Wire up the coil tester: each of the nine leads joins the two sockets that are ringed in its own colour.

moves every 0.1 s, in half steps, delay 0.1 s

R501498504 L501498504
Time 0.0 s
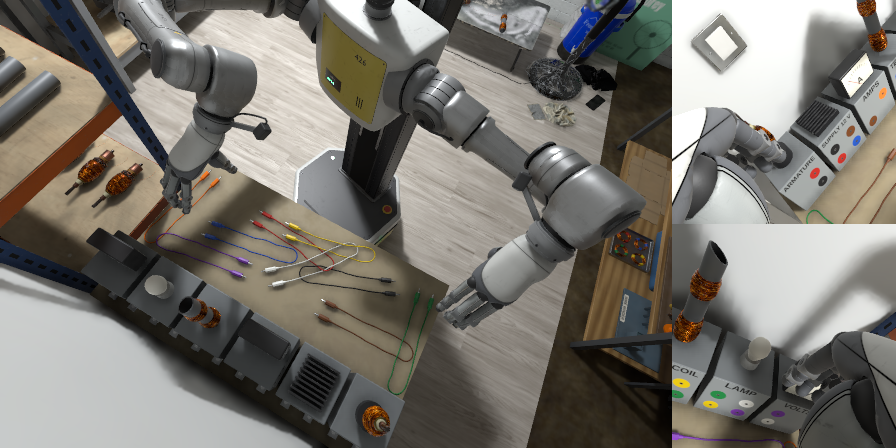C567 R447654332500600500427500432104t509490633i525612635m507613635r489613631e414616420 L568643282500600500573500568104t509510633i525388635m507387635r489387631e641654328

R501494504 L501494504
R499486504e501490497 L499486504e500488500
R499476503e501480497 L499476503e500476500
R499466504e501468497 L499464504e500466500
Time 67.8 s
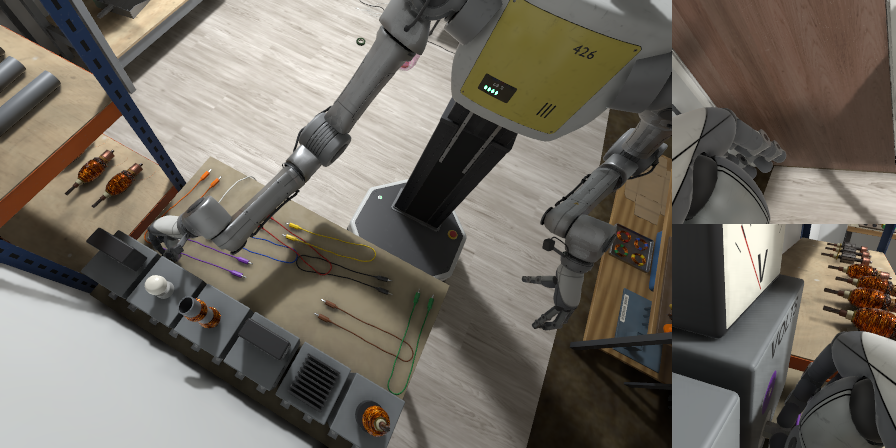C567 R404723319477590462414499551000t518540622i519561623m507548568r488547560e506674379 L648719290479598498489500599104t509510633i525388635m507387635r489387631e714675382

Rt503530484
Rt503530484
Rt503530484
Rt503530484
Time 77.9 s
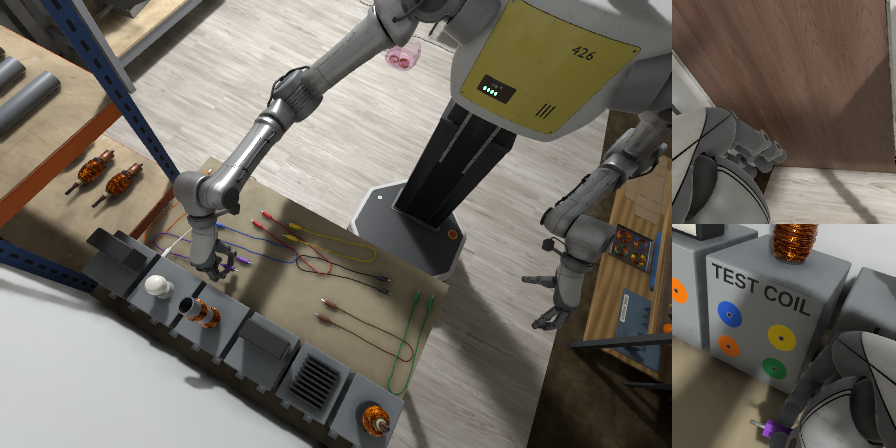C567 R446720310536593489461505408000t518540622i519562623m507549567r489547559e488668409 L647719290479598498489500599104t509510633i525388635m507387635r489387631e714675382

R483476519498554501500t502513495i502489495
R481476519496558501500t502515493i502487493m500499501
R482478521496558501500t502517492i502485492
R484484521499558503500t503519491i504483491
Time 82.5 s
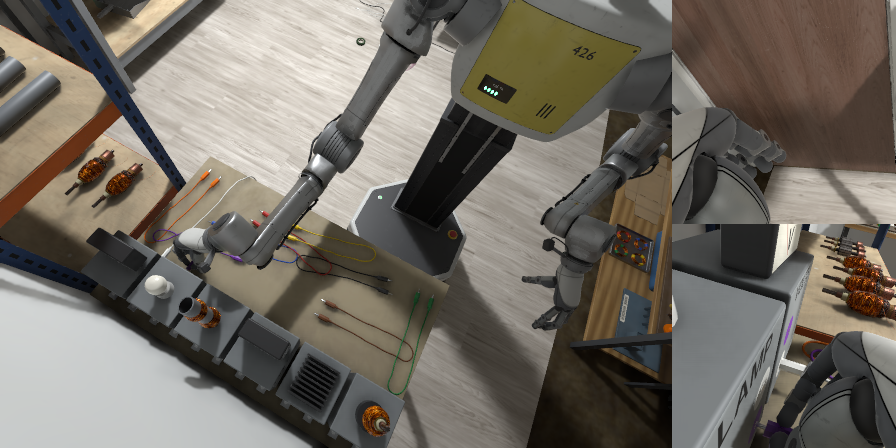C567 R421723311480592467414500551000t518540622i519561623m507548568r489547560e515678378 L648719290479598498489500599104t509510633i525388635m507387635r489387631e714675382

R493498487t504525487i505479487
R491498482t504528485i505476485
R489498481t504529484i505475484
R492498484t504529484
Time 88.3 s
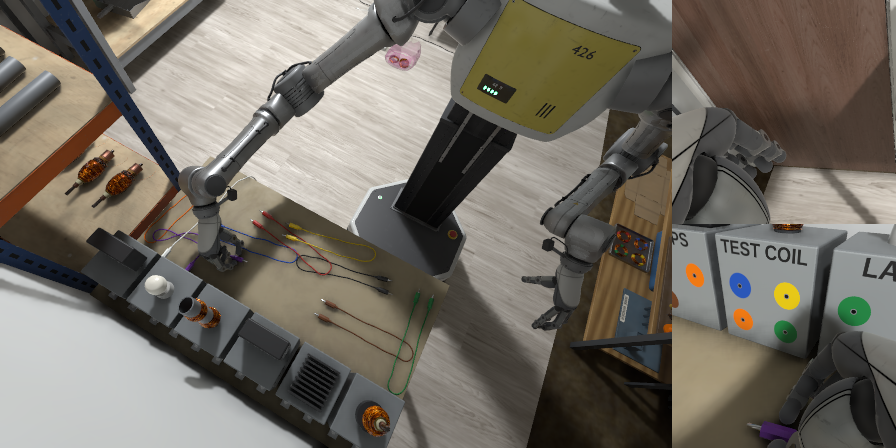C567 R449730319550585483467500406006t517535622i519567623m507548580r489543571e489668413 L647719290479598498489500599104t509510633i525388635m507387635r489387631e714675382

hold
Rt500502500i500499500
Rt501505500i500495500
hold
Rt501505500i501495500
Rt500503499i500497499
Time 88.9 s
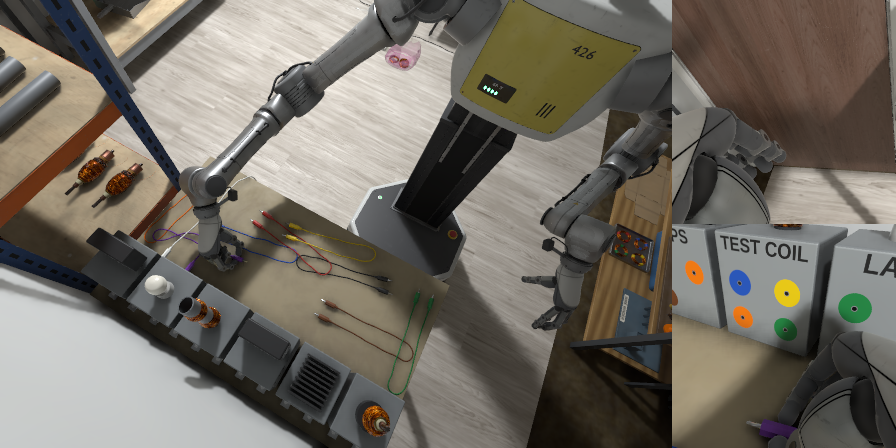C567 R449730319550585483467500406002t518538622i519564624m507548580r489544571e489669413 L647719290479598498489500599104t509510633i525388635m507387635r489387631e714675382

Rt501511495i502489494m500500497r500500497
Rt502518492i504482489
Rt501513495i502488493m500500496r500500497
Rt500508497i501492496m500500497r500500497
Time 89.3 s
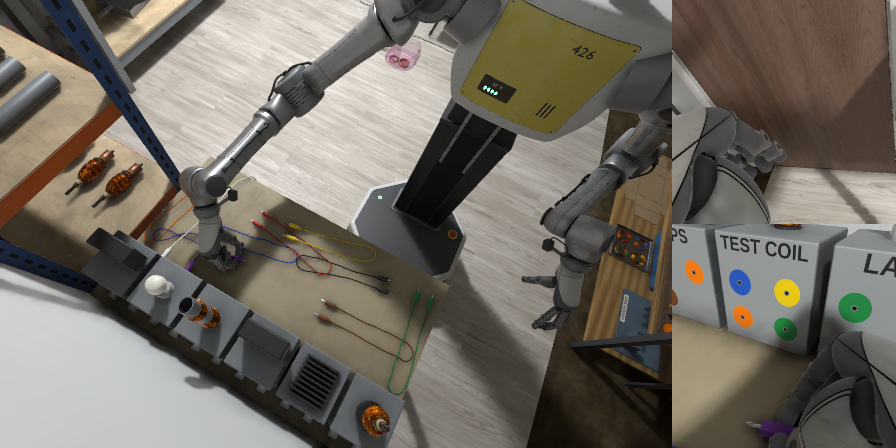C567 R449730319550585483467500406000t518539621i519562623m507548578r489544569e489669413 L647719290479598498489500599104t509510633i525388635m507387635r489387631e714675382

Rt500508498m500500497r500500497
Rt500508498m500500497r500500497
Rt500509497m500500497r500501497
hold
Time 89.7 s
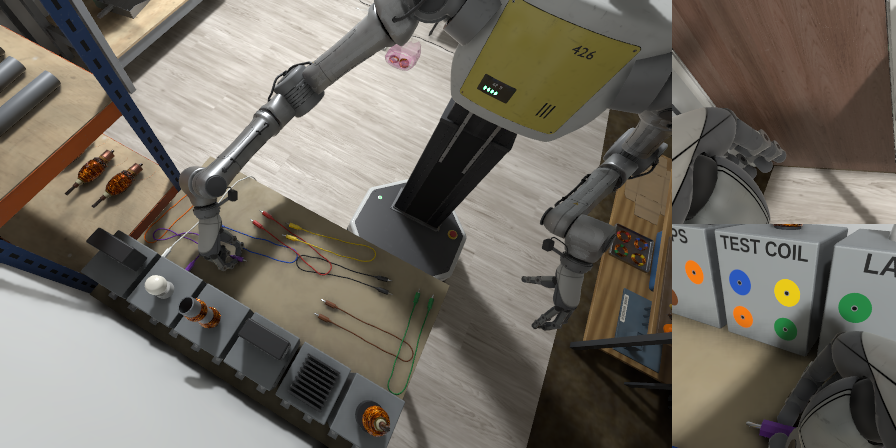C567 R449730319550585483467500406000t518539622i519562623m507548574r489544566e489669413 L647719290479598498489500599104t509510633i525388635m507387635r489387631e714675382

R500494500t500509497m500500497r500501497
R496482501
R489466504t500509497m500500497r500501497
R484452510500504500500
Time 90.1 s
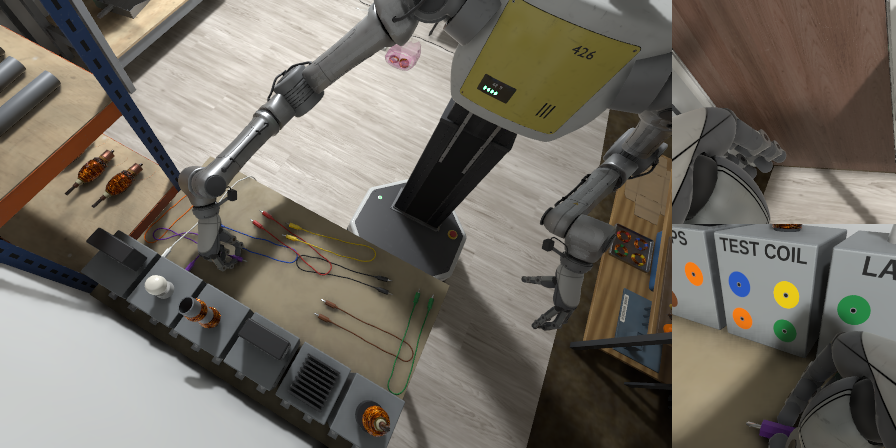C567 R448729319550585483467500406000t518539622i519562623m507548571r489545562e489668413 L647719290479598498489500599104t509510633i525388635m507387635r489387631e714675382

R480442516500508500500t500509497m500501498r500501499
R481438524500524500500t500509497r500501499
R477434531500538500500t500509497
R480430539499550498500t501510496i502491496
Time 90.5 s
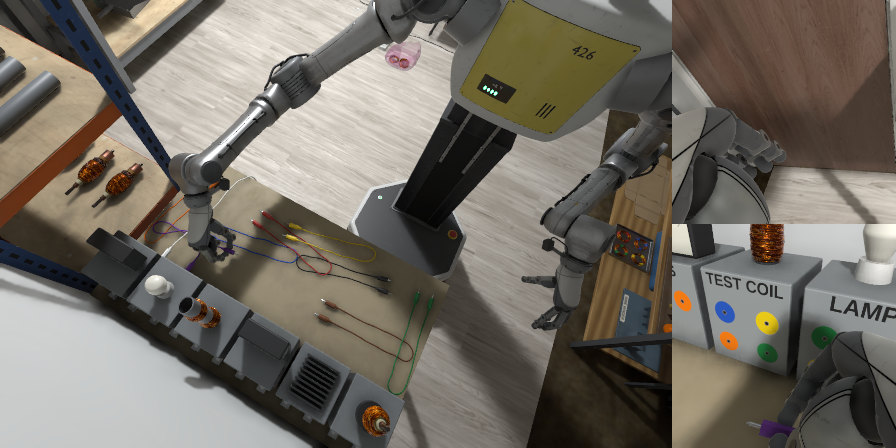C567 R444718321548585479460500408000t518539622i519562623m507549568r489546560e487666420 L647719290479598498489500599104t509510633i525388635m507387635r489387631e714675382

R479428542499558498500t501512495i502489495e536522566
R475434543498560501500t501515494i502487494
R469440543498560501500t502516493i503485492
R466450542499558498500t501518492i503484491
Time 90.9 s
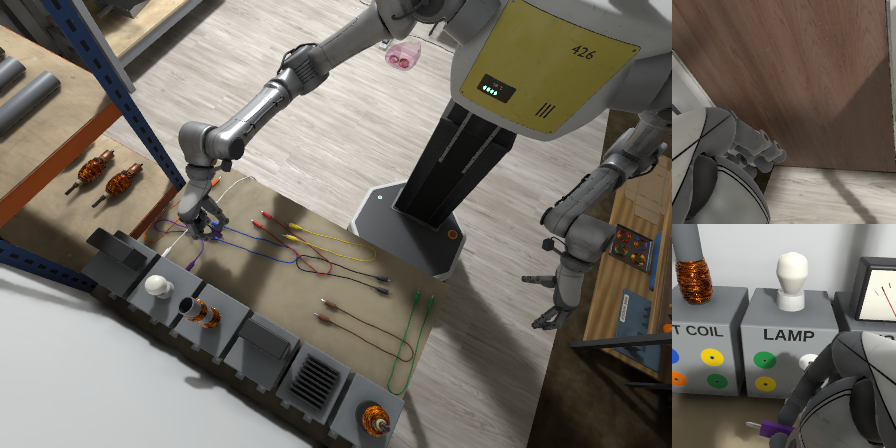C567 R438704329537585462428500430000t518539622i519562623m507549568r489546560e493670434 L647719290479598498489500599104t509510633i525388635m507387635r489387631e714675382

R463460541499554498500t502520491i504482489
R466472535498546501500t502520491
R470480530499538503500t503521490i499482490
R476488523500528500500t503521491
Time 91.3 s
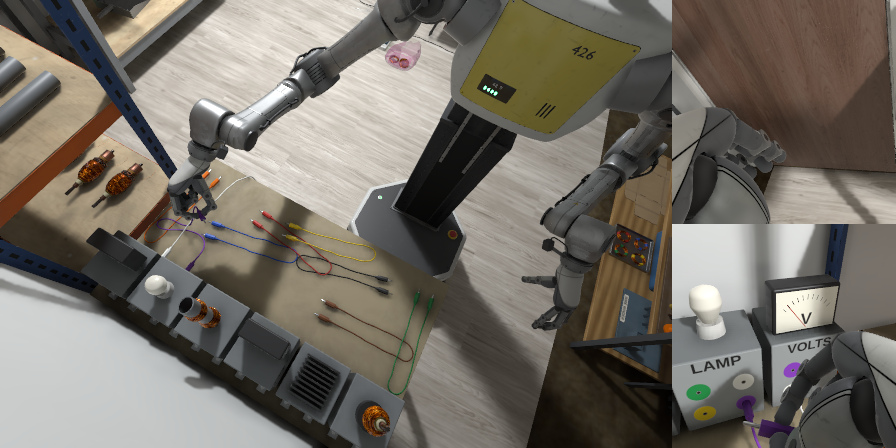C567 R430696336521584450408500461000t518540622i520561622m507549568r489546560e501675435 L647719290479598498489500599104t509510633i525388635m507387635r489387631e714675382

R479490518500524500500t503521491
R474494518500528500500t503521490
R471496519501534502500t503521490
R467500514501544502500t502519491i503484491m500500499
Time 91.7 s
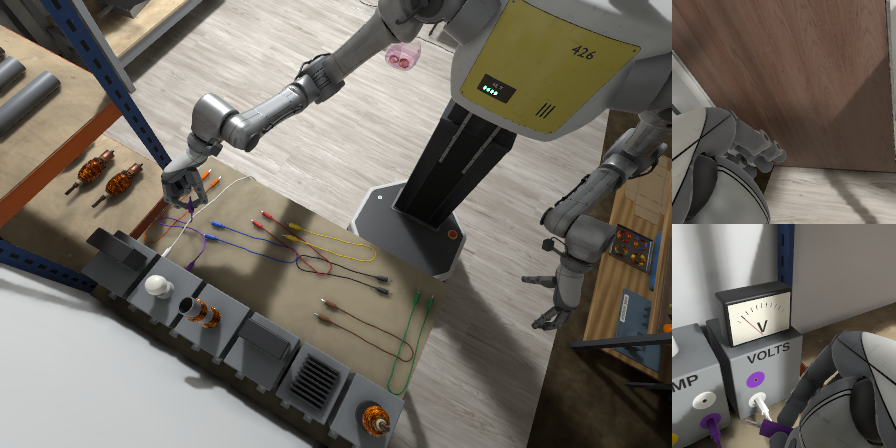C567 R424694341511584447402500480000t518540622i519561623m507549568r489546560e504678432 L647719290479598498489500599104t509510633i525388635m507387635r489387631e714675382

R465510504503552501500t503521491i504482490
R468524488502556499500t502521491
R475536471502556499500t503521490
R480550454504556499500t503521490
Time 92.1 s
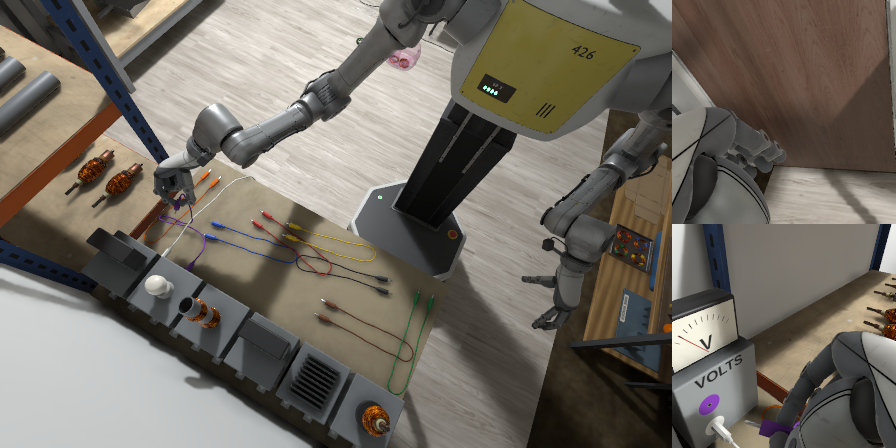C567 R416696342493584447401500514000t518540622i519561623m507549567r489546560e509683419 L647719290479598498489500599104t509510633i525388635m507387635r489387631e714675382

R481556445504552501500t503521490
R481554441504538501500t503521490
R481546445503522501500t503521490
R483534457t503521490
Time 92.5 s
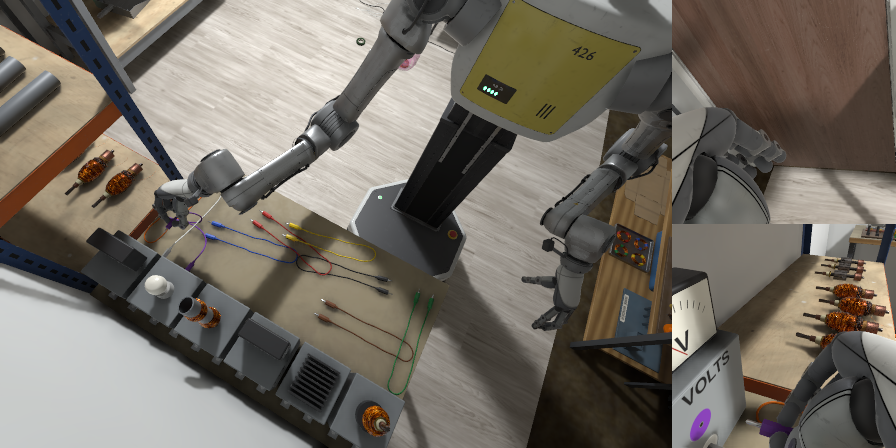C567 R411707332476585454412501547000t518540622i519561623m507549567r489546560e513683397 L647719290479598498489500599104t509510633i525388635m507387635r489387631e714675382

R486524473500504500500t503521490
R493512486t503521490
Rt502519491i503484491
Rt501513494i502489495
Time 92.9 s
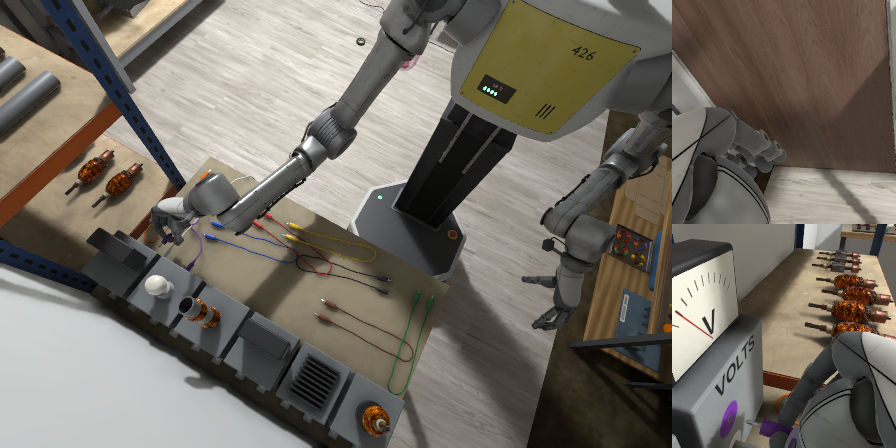C567 R407712325474586455414500551000t518540622i519561623m507549567r489546560e511681390 L647719290479598498489500599104t509510633i525388635m507387635r489387631e714675382

Rt501509496i501493497
Rt501509496
hold
hold
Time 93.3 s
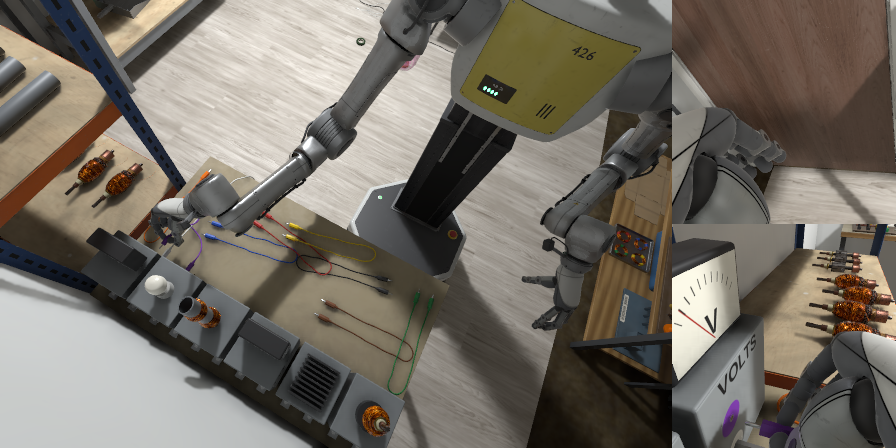C567 R407712325474586455414500551000t518540622i519562623m507549567r489546560e511681390 L648719290479598498489500599104t509510633i525388635m507387635r489387631e714675382

hold
hold
hold
R499496498502500499500
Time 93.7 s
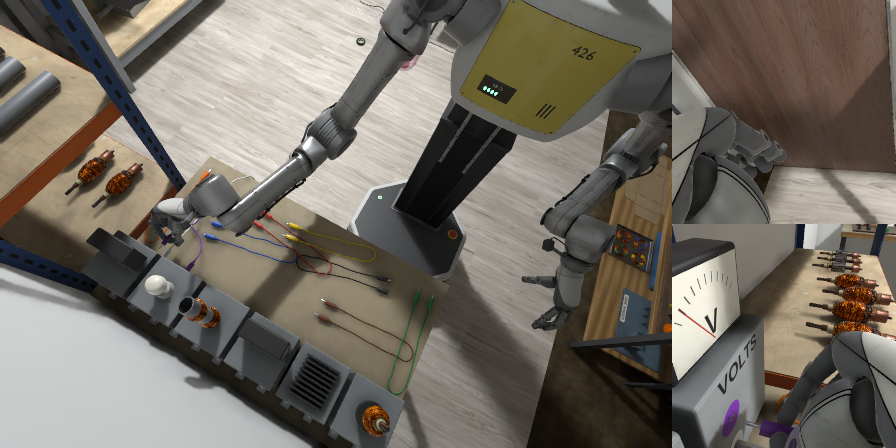C567 R407712325474586455414500551000t518540622i519562623m507549567r489546560e511681390 L648719290479598498489500599104t509510633i525388635m507387635r489387631e714675382

R496496495506502498500
R495496491508502497500
R495496493506502498500
R497494492504500499500
